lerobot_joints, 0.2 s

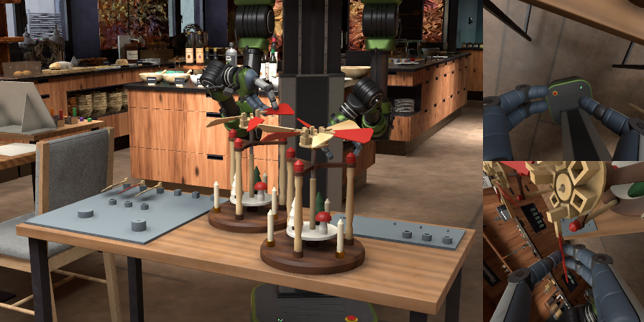R joints 20 11 122 73 -70 148, 587 -183 306, 46 66 -60, -57 -30 -76, 0, tips 0 -8 144, 12 5 146, -12 6 146. L joints -18 -6 129 45 -107 108, 382 39 109, 14 -9 -99, -29 -96 4, 40, tips 0 29 129, 12 -28 131, -12 -28 130. Torso joints 612. Base. Camera 2404 -277 539, -98 0 -21, 0 100 -1
{"right_j1.pos": 19.8, "right_j2.pos": 10.6, "right_j3.pos": 121.7, "right_j4.pos": 73.2, "right_j5.pos": -69.7, "right_j6.pos": 148.5, "right_grip.pos": 0, "right_thumb_x.pos": 0.0, "right_thumb_y.pos": -8.3, "right_thumb_z.pos": 144.1, "right_index_x.pos": 11.5, "right_index_y.pos": 4.7, "right_index_z.pos": 146.1, "right_middle_x.pos": -11.5, "right_middle_y.pos": 6.2, "right_middle_z.pos": 145.6, "left_j1.pos": -17.9, "left_j2.pos": -5.8, "left_j3.pos": 129.4, "left_j4.pos": 44.8, "left_j5.pos": -107.0, "left_j6.pos": 107.9, "left_grip.pos": 32, "left_thumb_x.pos": 0.0, "left_thumb_y.pos": 29.1, "left_thumb_z.pos": 129.3, "left_index_x.pos": 11.5, "left_index_y.pos": -27.6, "left_index_z.pos": 130.7, "left_middle_x.pos": -11.5, "left_middle_y.pos": -27.9, "left_middle_z.pos": 130.5, "t1.pos": 612.3, "forward.pos": 0.0, "left.pos": 0.0, "turn_left.pos": 0.0}

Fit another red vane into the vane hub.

{"right_j1.pos": 15.0, "right_j2.pos": 6.9, "right_j3.pos": 126.5, "right_j4.pos": 60.3, "right_j5.pos": -59.9, "right_j6.pos": 154.5, "right_grip.pos": 0, "right_thumb_x.pos": 0.0, "right_thumb_y.pos": 6.9, "right_thumb_z.pos": 137.0, "right_index_x.pos": 11.5, "right_index_y.pos": -10.1, "right_index_z.pos": 138.2, "right_middle_x.pos": -11.5, "right_middle_y.pos": -5.1, "right_middle_z.pos": 140.4, "left_j1.pos": -17.9, "left_j2.pos": -5.8, "left_j3.pos": 129.4, "left_j4.pos": 44.8, "left_j5.pos": -107.0, "left_j6.pos": 107.9, "left_grip.pos": 32, "left_thumb_x.pos": 0.0, "left_thumb_y.pos": 28.7, "left_thumb_z.pos": 129.2, "left_index_x.pos": 11.5, "left_index_y.pos": -27.6, "left_index_z.pos": 130.6, "left_middle_x.pos": -11.5, "left_middle_y.pos": -28.0, "left_middle_z.pos": 130.4, "t1.pos": 612.3, "forward.pos": 0.0, "left.pos": 0.0, "turn_left.pos": 0.0}
